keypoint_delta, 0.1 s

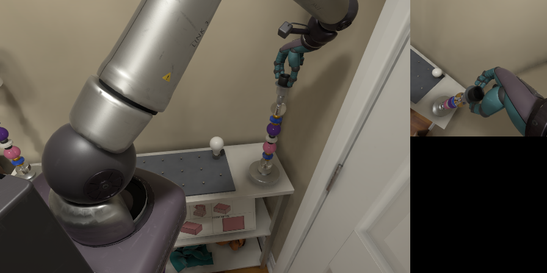R 241 332 679, 0 100 0, -25 0 97, 44, tips 15 17 124, 24 76 126, 6 76 125, -10 40 66, -21 39 60. Base. Camera 765, 0 64 77, 100 0 0

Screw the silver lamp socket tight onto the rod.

R501499498500501507497500497t500500500i500500500m500500500r500499499l500500500 B500500500
